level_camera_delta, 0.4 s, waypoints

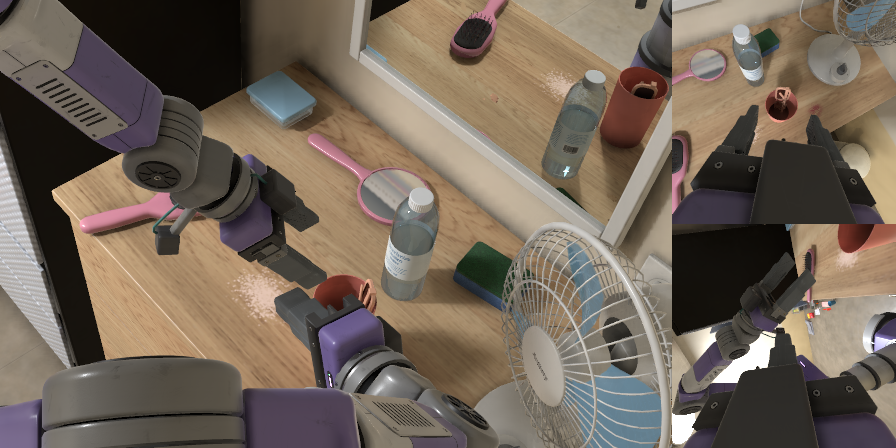R 11 684 459, -50 34 79, 18 94 -29, 0. L 24 763 591, 64 77 8, 12 0 -99, 70. Camera 988, 6 77 63, 100 -7 0

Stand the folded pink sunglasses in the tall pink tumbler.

done
